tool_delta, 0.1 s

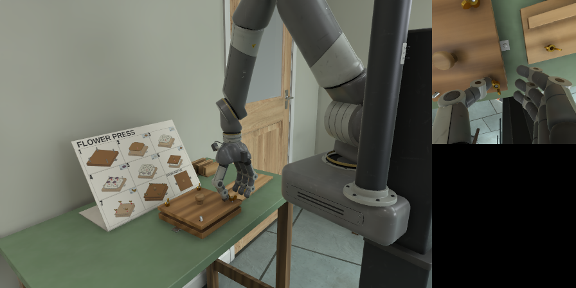R 45 408 869, 1 100 0, 81 0 59, 46, tips 0 -36 176, 30 33 178, 0 33 178, -30 33 178. Base. Camera 1279, -1 27 96, 100 3 0

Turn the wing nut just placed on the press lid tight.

R511519500500500500501t500500500i500500500m500500500r500500500 B500500500
